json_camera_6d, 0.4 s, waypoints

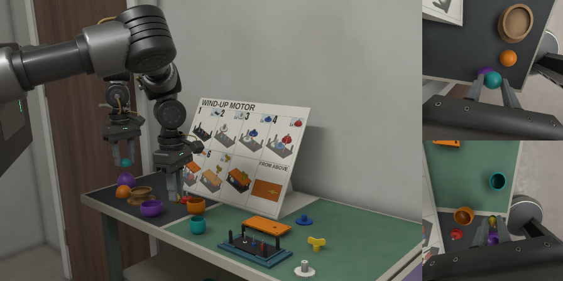R -87 135 1132, 6 97 23, -46 23 -86, 18. L -270 63 1414, 6 97 23, -75 19 -63, 38. Camera 1271, -6 -97 -23
{"right": {"position": [-0.087, 0.135, 1.132], "rotation": [0.886, 0.055, -0.461, -0.461, 0.232, -0.857], "gripper": 0.018}, "left": {"position": [-0.270, 0.063, 1.414], "rotation": [0.653, 0.136, -0.745, -0.755, 0.195, -0.626], "gripper": 0.038}}

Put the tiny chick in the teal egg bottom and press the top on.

{"right": {"position": [-0.037, 0.148, 1.076], "rotation": [0.886, 0.059, -0.461, -0.461, 0.231, -0.857], "gripper": 0.015}, "left": {"position": [-0.270, 0.064, 1.414], "rotation": [0.653, 0.137, -0.745, -0.755, 0.195, -0.626], "gripper": 0.032}}
